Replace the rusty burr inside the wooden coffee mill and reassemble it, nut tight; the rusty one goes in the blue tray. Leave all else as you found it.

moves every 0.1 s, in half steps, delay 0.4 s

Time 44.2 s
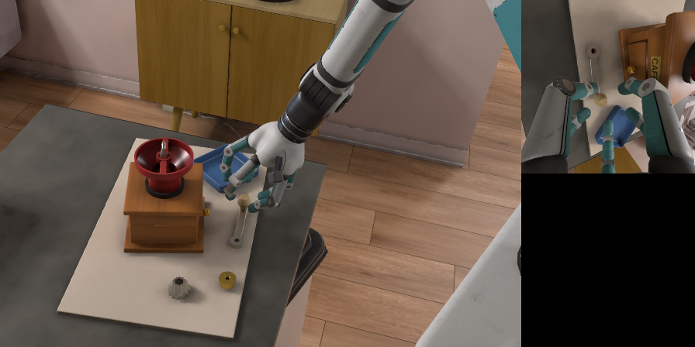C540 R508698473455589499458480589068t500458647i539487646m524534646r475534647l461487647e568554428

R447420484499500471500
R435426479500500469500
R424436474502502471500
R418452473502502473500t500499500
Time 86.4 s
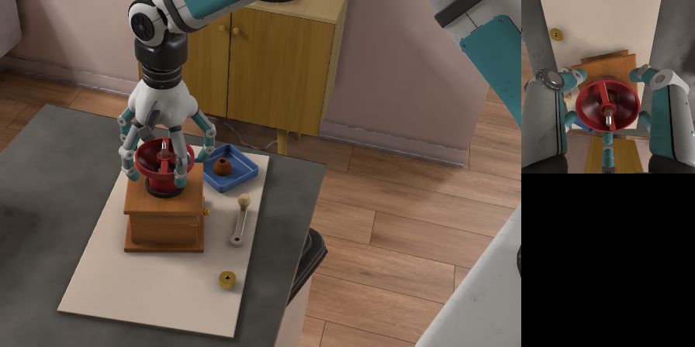C540 R474676462500600500453500588109t500438647i559481646m537550647r463550646l441480647e546560414

R522466506501500503500t500511500i489504500m493491500r507490500l511504500
R542478512499500506500t500512500i489504500m493491500r507491500l511504500
R567490518497500512500t500512500i489504500m493490500r507491500l511504500
R587502523498500518500t500512500i489503500m493490500r507491500l512504500
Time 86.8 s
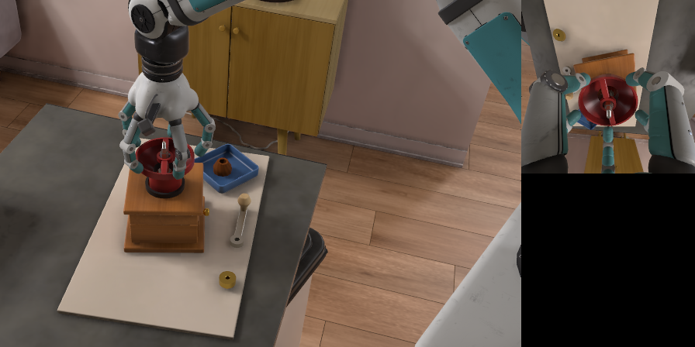C540 R474671462500600500453500588087t500448647i549484646m530541647r470541646l450484647e549557413

R598516528499500525500m495494500
R600530529497500531500t500505498i493502498m496494498r504494498l507502498
R593544524496500533500t500501500i499500500m499499500r500499500l501500500
R585556522497500531500t500502500i497501500m498498500r501498500l503501500
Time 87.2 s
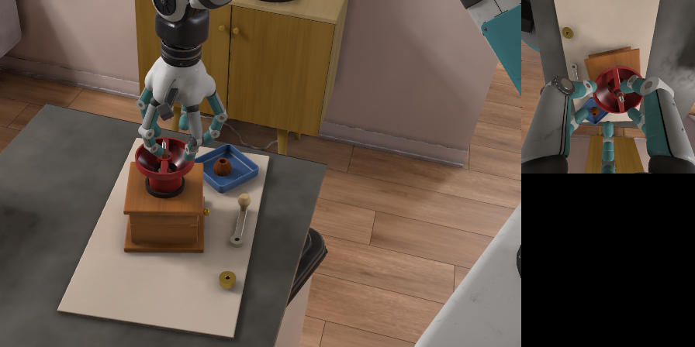C540 R484667465493600499453497588060t500462647i537489647m523531647r478531647l463488647e558549413

R570566520498500527500t500504500i495502499m497496499r503496499l505502499
R558572517499500525500t500500501i500500501m500500501r500500501l500500501
R541576509499500521500t500500501i501500500m500499500r500501500l501500500
R527574505499500516500t500505498i493502498m495494498r504494498l507502498
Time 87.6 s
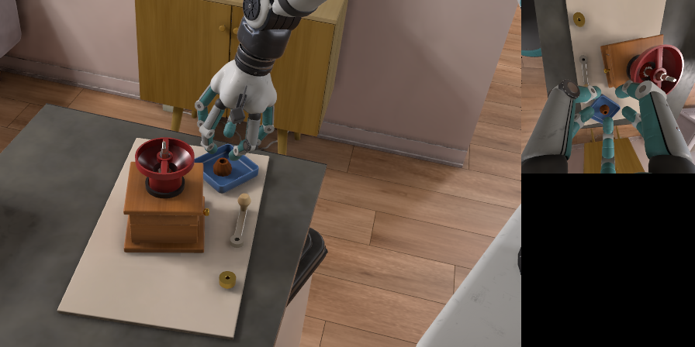C540 R505677471469595497455488588047t500469646i530490646m519525646r481525646l470490646e570545417

R515560502500500512500t500501500i499500500m500499500r501500500l501500500
R506540501m500501501r500500501
R503520499m502503501
hold
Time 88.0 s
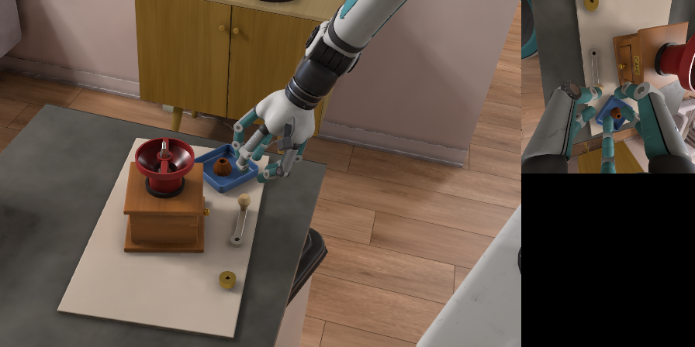C540 R513691474456590496457483589044t500470647i529491646m517524646r482524646l472491646e572552428

hold
hold
R501498498
hold
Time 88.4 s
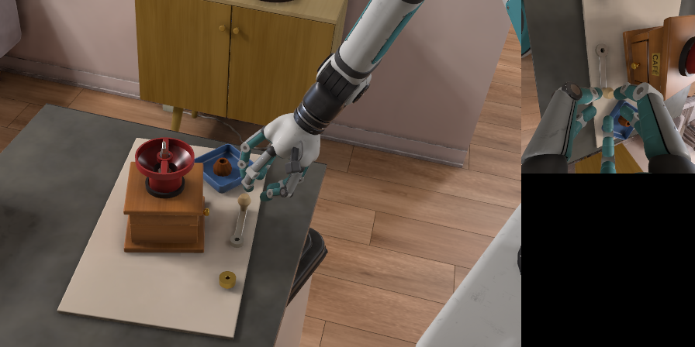C540 R514698474453588496458481589042t500471647i527491646m517523646r483524647l473491646e571556432

R499498497
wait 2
R501500498
R497510498
R489522498
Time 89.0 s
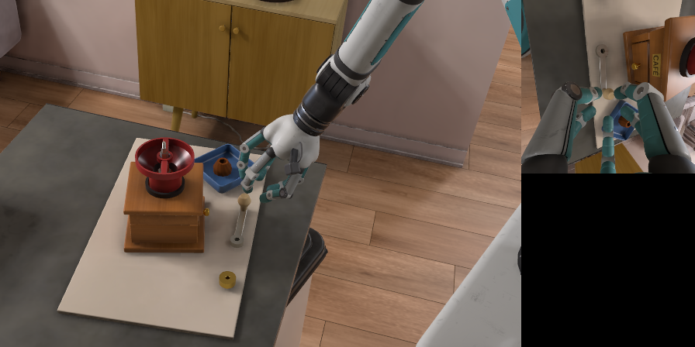C540 R514698474453588496458481589042t500471647i527491646m517523646r483524647l473491646e570555432

R484532499500502500500
R479538499
R482532498500502500500
R489522498
R496510500
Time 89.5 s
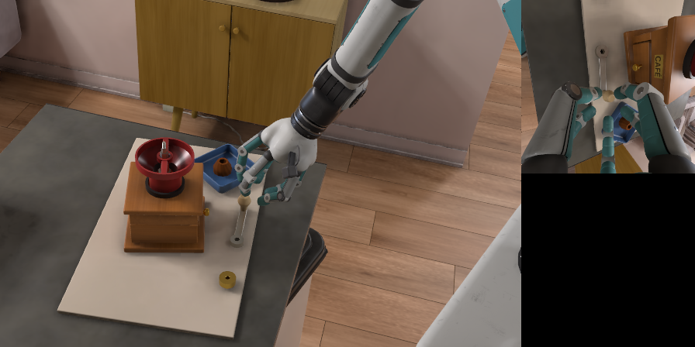C540 R512703474453588496458481589042t500471647i527491646m517523646r483524647l473491646e568559434

hold
hold
hold
R503498499498502499500t500504499i498501500m498498500r502497499l503501500
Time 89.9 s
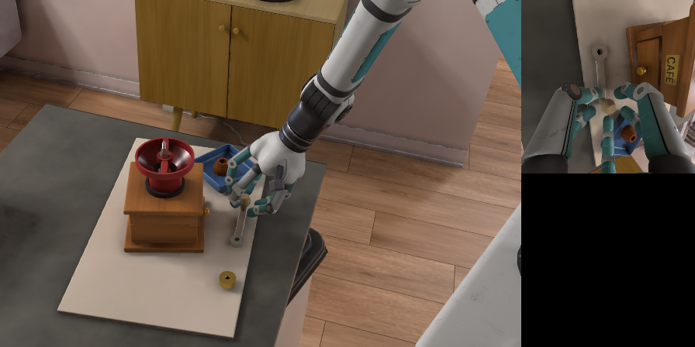C540 R509708474453588497459482589042t500471647i527491646m517523646r483524647l473491646e565563436

Rt500508500i494502501m496495501r504494500l506502501
Rt500511500i491503500m494492500r506491500l509503500
Rt500511500i489504500m493490500r507490500l511504500
Rt500503499i496502498m497496498r503497498l505502498
Rt500506497i491503496m494492496r506492496l510503496
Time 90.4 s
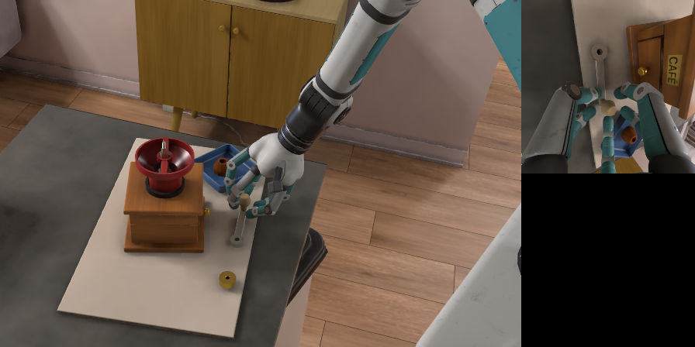C540 R509708474453588496460482590039t500473646i527491646m516523646r484523647l474491646e565563436

Rt500509495i488504494m493489493r508490493l512504493
R501496498i489504494
R501488498m493490494
R501474498502498501500i489503494r507490494
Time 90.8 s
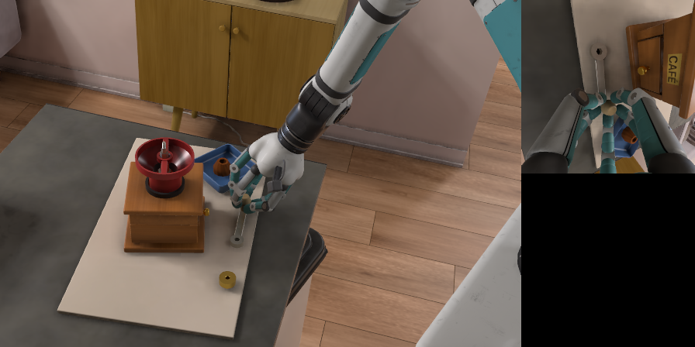C540 R509708474453588496460482590021t500482647i518494646m511516647r489515647l483495646e565563436

R501452498l511503494
R500430500500498500500t500508495i489504494m492490493
R493412503500496500500t500509495r507490493
R485402505500492500500i488505493m492489493r507489493l512504493
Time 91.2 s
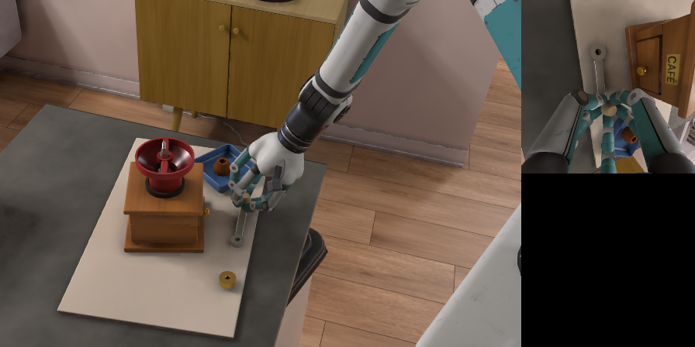C540 R509707474453588496460482590018t500484646i517495646m511514646r490514646l484495646e565561435

R475400506500490500500
R464402509499488502500
R452408513499488502500
R443414516500488500500
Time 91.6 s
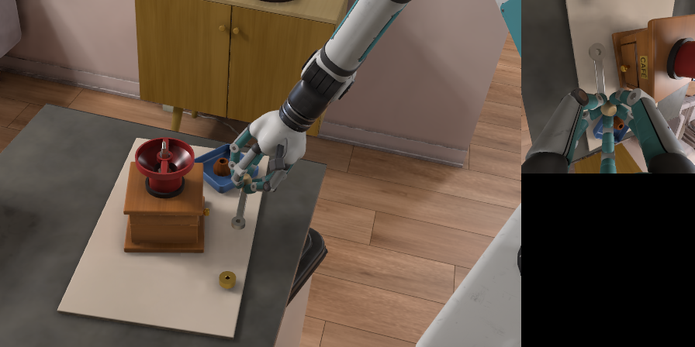C540 R507692474453588496457481589018t500483646i516494646m510514646r490514646l484495645e570551427

R433424517498488499500
R426432518500488500500
R422446520499490502500
R422460520499492502500
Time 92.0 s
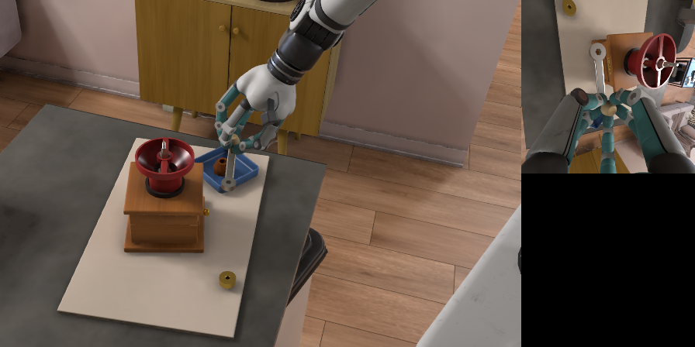C540 R497670477454588491449481584018t500483646i516494645m510514646r490514646l484495645e571546421

R433478517
R450490512
R475502506
R492508502
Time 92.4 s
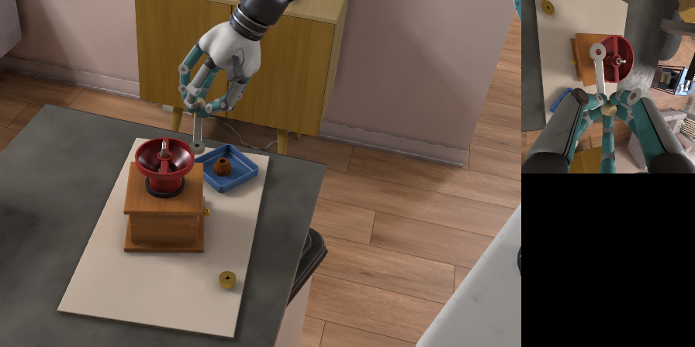C540 R482659480455588488444482581018t500484646i516494645m510514646r490514646l484495645e565550422

hold
hold
hold
hold
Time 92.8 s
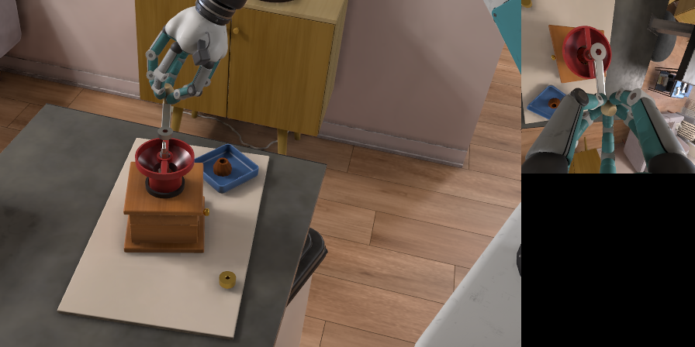C540 R473658483455588487443482580018t500484646i516494645m510514646r490514646l484495645e561554424

hold
R504498500
hold
R504498500
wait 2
R502506501t500510495i488504493l512503494
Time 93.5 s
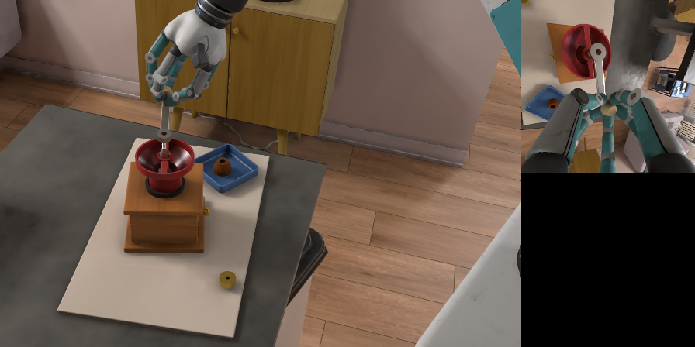C540 R473659483454588487443482580018t500484646i516494645m510514646r490514646l484495645e561554424

R502516501497502501500
R502522501
R502522501
R500514500500500500500
R501508498
R504502500
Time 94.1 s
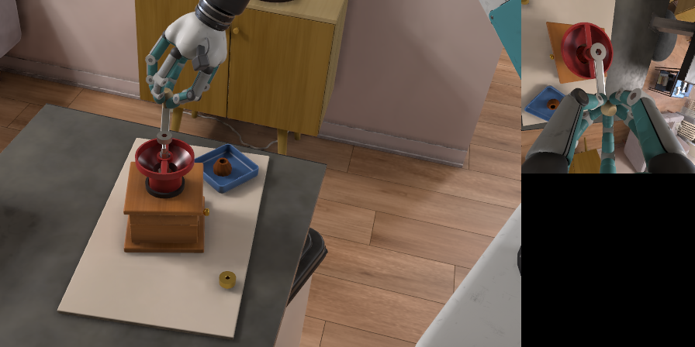C540 R473661483454588487443483581018t500484646i516494645m510514646r490514646l484495646e560556425

R507502500
R504500500
R500502500
R500508500
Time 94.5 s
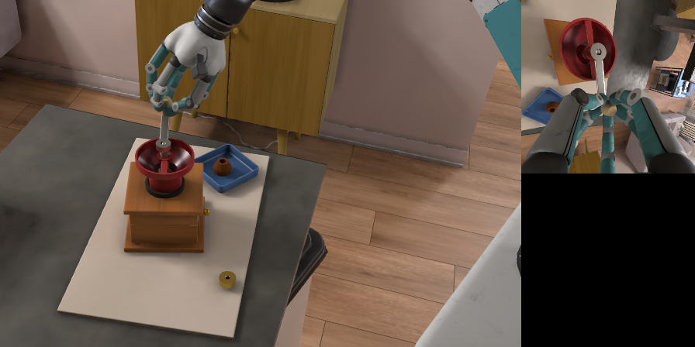C540 R473664483454588487443483581018t500484646i516494645m510514646r490514646l484495646e560557426

R504512498
R504508498
hold
hold
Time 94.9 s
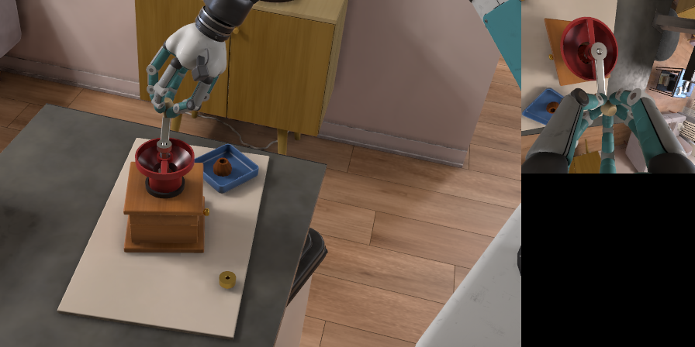C540 R473665483454588486443483581018t500484646i516494645m510514646r489514646l484494646e559558426

hold
hold
R503498499500502500500t500508496i491502495m494491495r506493495l509503495
Rt500503499i497501499m498497499r502497499l503501499
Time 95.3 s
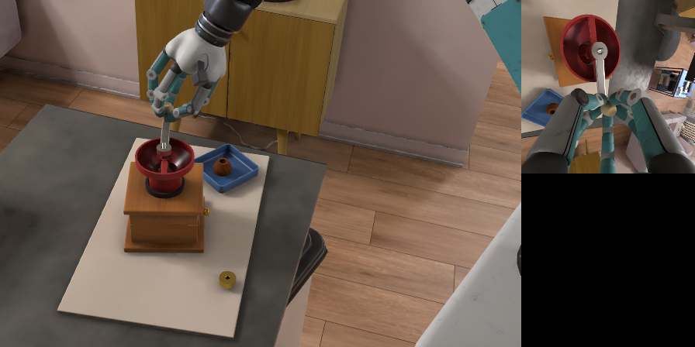C540 R473667483454588486443483581018t500484646i516495645m510514646r489514646l484494646e559558427

R503496499t500499500i501500500m500501500r499500500l499500500
hold
R503496499t500499499m500500499r500500499
Rt500499499i501500499m501500499r500501499l499499499
Rt500497500i503499500m502502500r499502500l497499500
Rt500492500i508497500m505506500r496506500l493497500
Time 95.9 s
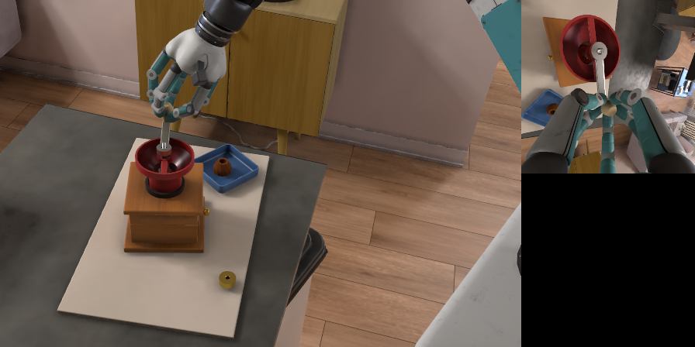C540 R473667483454588487444483581021t500483646i517494646m511516647r488515647l483494646e559558426

Rt500490501i510497501m506508501r495508500l490497501
Ri507498501m505506501r495508500l492498501
Rr498504501
R501496498t500500501i500500501m500499500r500500501l499500500
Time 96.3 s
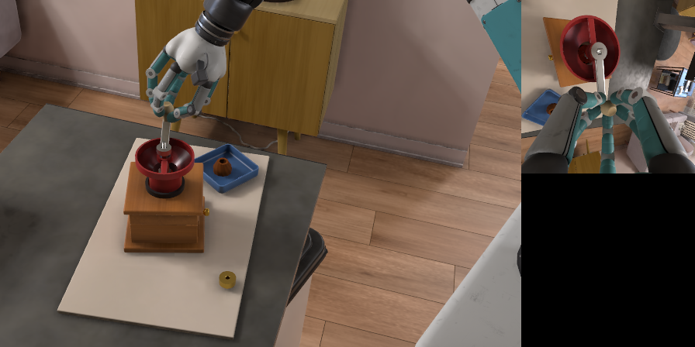C540 R473667483454588487444483581027t500479646i520493645m512518646r486517646l480493646e559558426

R501486498t500501500m499499500r501499500l501500500
R503476499
R504462498
R507456493
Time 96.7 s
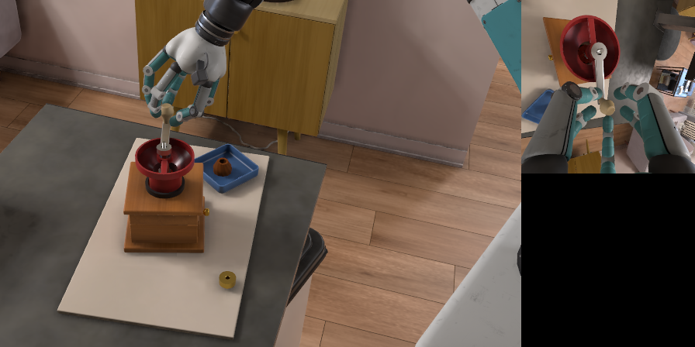C540 R473666483454588487444483581042t500471647i527491646m517523647r483524647l473491647e559558426

R513458480503496499500
R523470463507488497500
R532482440513476494500
R541496422520464494500
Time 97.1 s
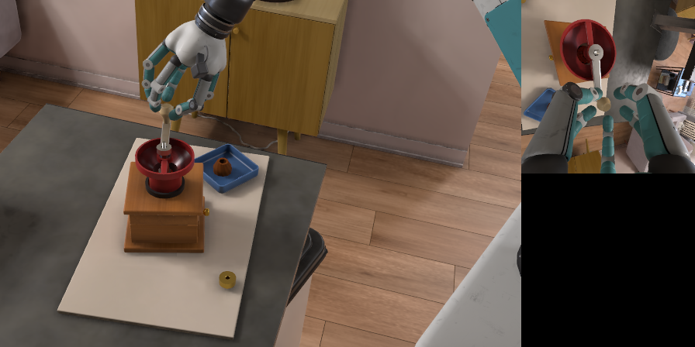C540 R473660483454588487444483581039t500472647i526492647m516522647r484522646l474491647e561555424

R546508413524452491500
R547518416526446488500
R543526423526442488500
R540532428525440487500
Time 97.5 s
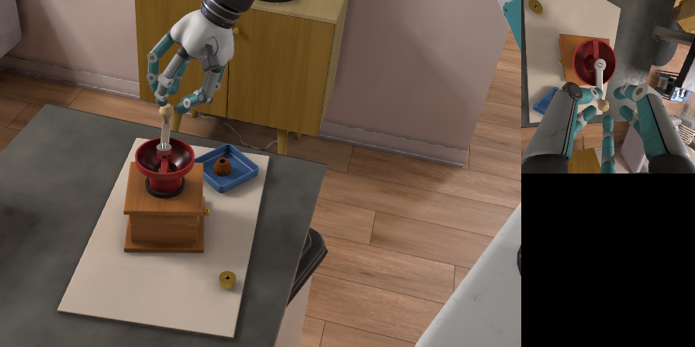C540 R479656471459590488431478569039t500472647i526492647m516522647r484522646l474491647e566546416

R537538431523440486500
R535542435520440487500
R532546440518440485500
R532552444517440484500
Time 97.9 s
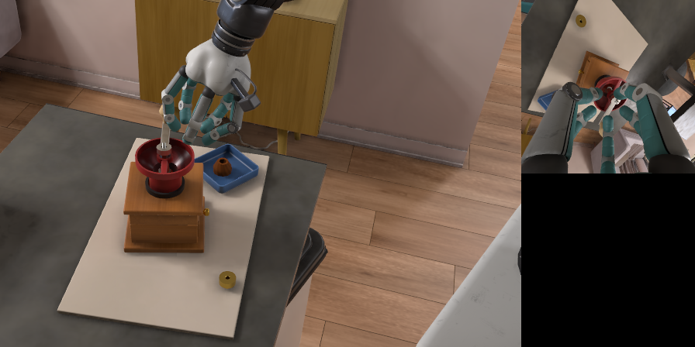C540 R488661456469595491410474536039t500472647i526492647m516522647r484522646l474491647e569540406

R531562446514440485500
R529572450512440484500
R525584456509442485500
R519590465507446485500
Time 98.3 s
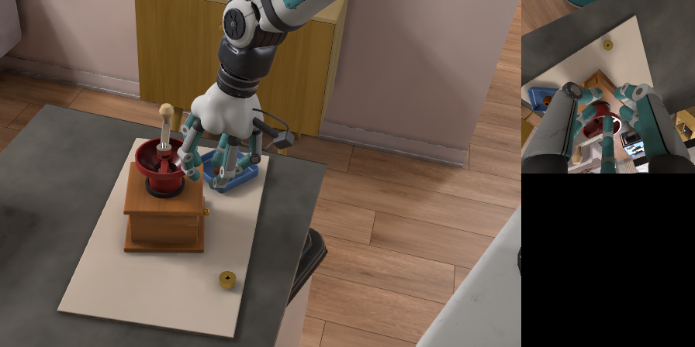C540 R496672442484599496403484483039t500472647i526492647m516522647r484522646l474491647e566540402

R515586476505460489500
R511574486502474492500
R508554495502488497500
R504532500500496500500
